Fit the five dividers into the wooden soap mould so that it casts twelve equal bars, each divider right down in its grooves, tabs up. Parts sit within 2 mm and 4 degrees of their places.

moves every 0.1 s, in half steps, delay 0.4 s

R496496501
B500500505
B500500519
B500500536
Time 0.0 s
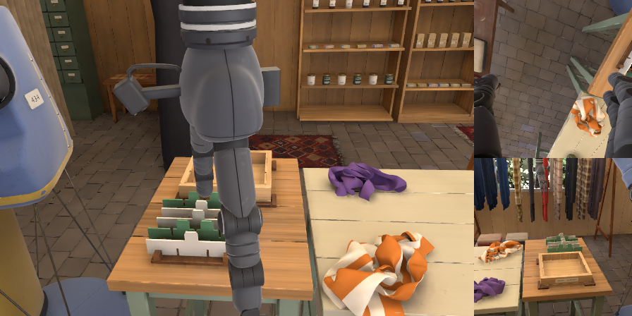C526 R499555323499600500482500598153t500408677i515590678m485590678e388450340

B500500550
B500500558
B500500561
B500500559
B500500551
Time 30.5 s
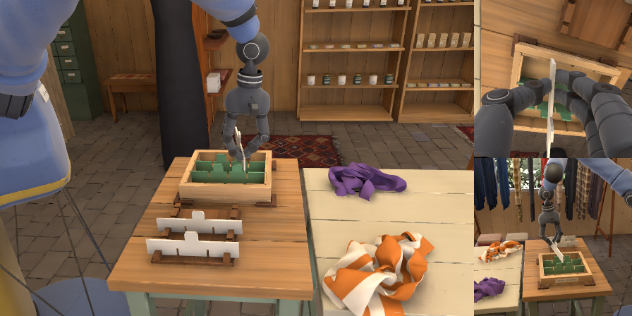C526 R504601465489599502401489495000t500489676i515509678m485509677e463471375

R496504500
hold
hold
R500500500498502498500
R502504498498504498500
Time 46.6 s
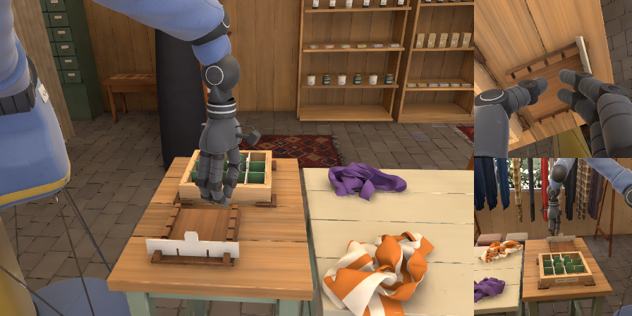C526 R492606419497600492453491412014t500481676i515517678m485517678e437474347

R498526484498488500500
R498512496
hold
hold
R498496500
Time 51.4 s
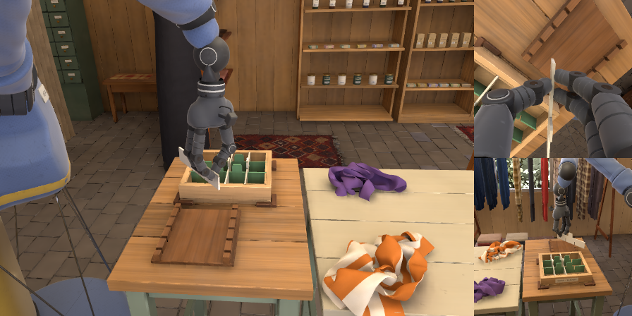C526 R484601443493600494415491449000t500489676i515509677m485509678e444467359

R485518568504544500500
R491534546504530500500
R494540522504516500500
R496538506
R496522502
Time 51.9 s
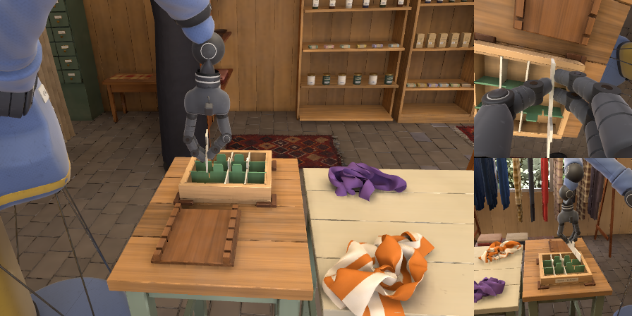C526 R480602466491600499400491499000t500489676i515509677m485509678e455463374

hold
hold
hold
R498504502500502498500
R496508502500504496500
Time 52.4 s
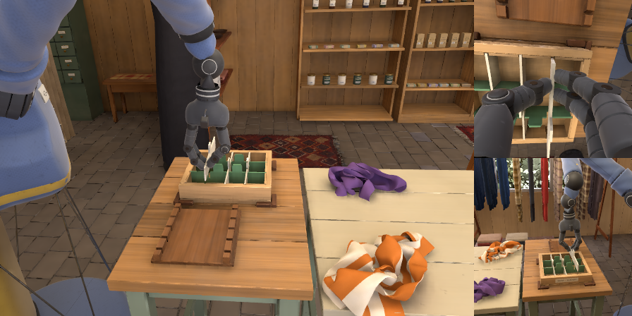C526 R479610470491600501401491508000t500489676i515509677m485509678e462466379

R496510500
R496510500
R498506498
R498502498
R498500500498500500500
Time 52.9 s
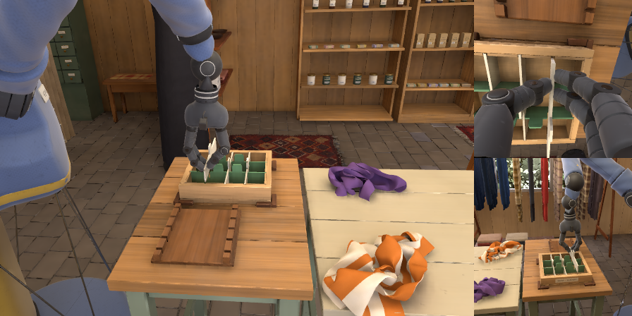C526 R479612470493600501401493510000t500489676i515509677m485509678e463467379

R496502502496500500500
R498510502i500483492m500483491
R498516502498500500500
R498522502
R498522502
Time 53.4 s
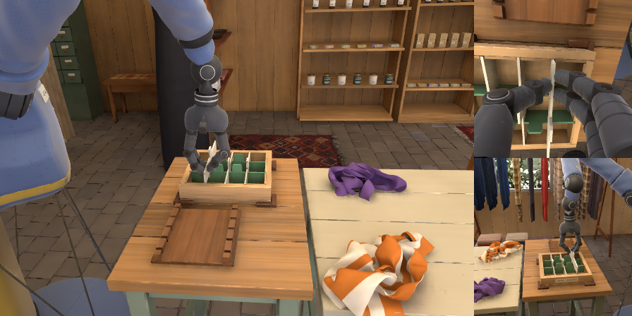C526 R478614470492600500401492510000t500489676i515509678m485509678e464468380

R498520500
R496518500
R498512500
R498508502
hold
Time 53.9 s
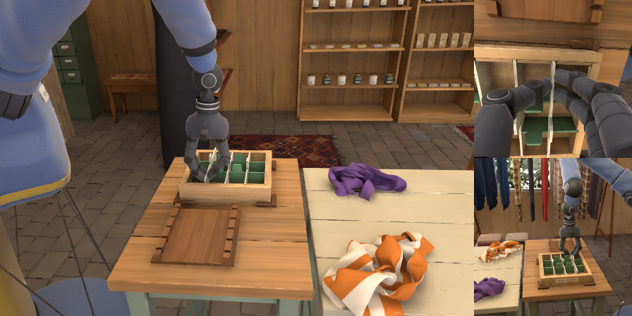C526 R479620470492600499401492510000t500489676i515509678m485509677e468469384

hold
R498500500
hold
Rt500517492i500487495m500487494
Rt500506497i500496498m500495498
Rt500499500i500501500m500501500
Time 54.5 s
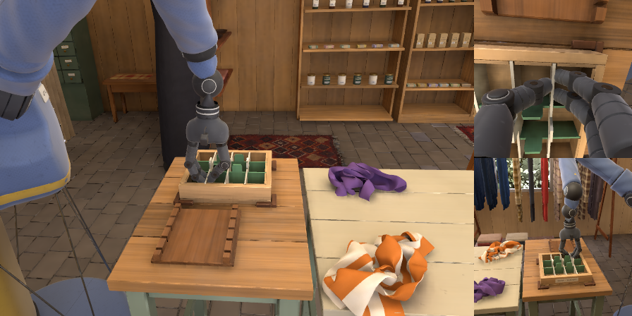C526 R478622470492600499401492510000t500489676i515509677m485509677e470471385

Rt500498500i500502500m500502500
Rt500497500i500503500m500503500
Rt500496500i500503500m500504500
Rt500494500i500506500m500506500
Rt500496500i500505500m500504500
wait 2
R498494500t500500501
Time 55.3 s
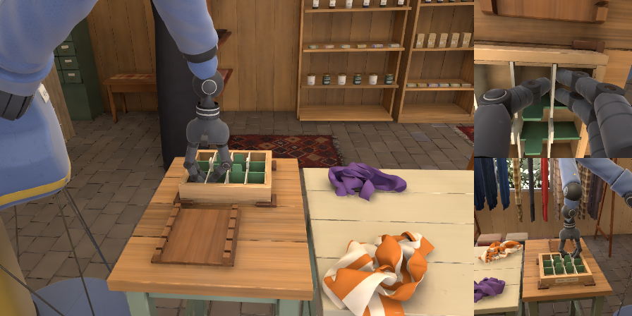C526 R479623470492600499401492510007t500484676i515513678m485514678e470471385

R498474500
R496448500
R496422498
R494406494
R490406476
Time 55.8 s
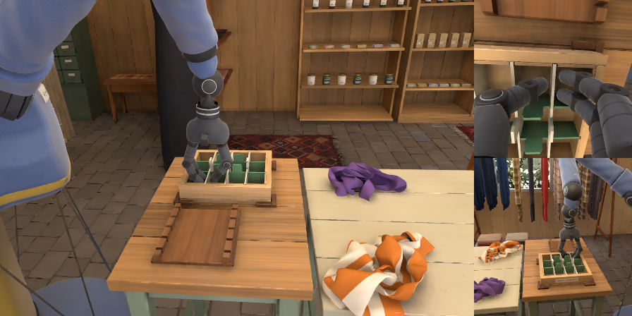C526 R479622470492600499401492510014t500481676i515517678m485517678e470471385

R486414460
R486434458
R490454468
R494476484
hold
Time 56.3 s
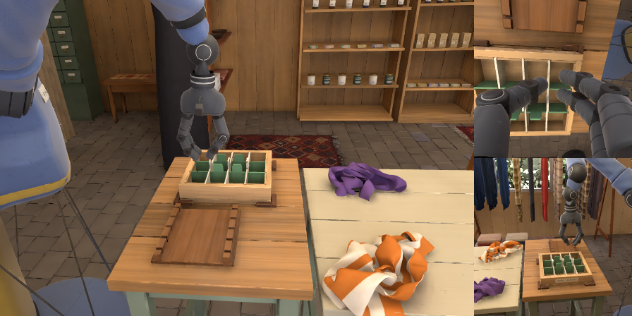C526 R477600466493600499401493510014t500481677i515517678m485517678e456462375

R498498502
hold
hold
hold
R496496500
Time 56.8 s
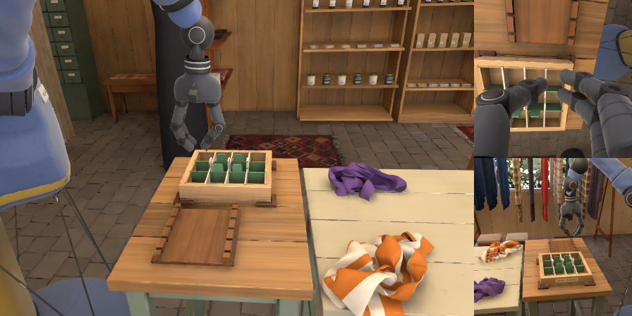C526 R476592460492600499401492510014t500481677i515517678m485517678e446461366

hold
hold
hold
hold
hold
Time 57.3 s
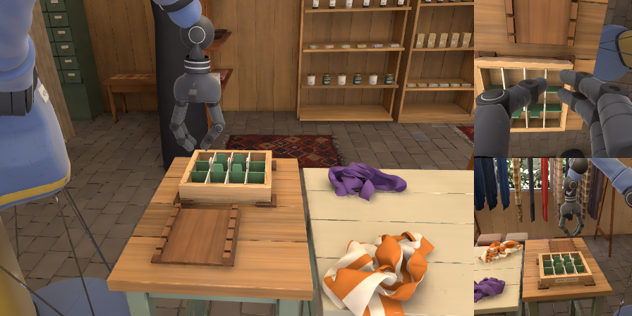C526 R475592460492600499401492510014t500481677i515517678m485517678e446461367

hold
hold
hold
hold
hold
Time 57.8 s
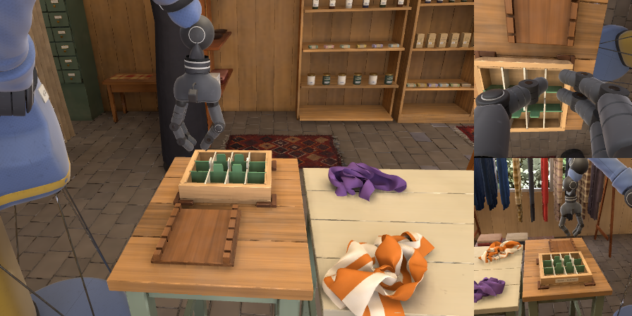C526 R475592460492600499401492510014t500481677i515517678m485517678e446461367

done
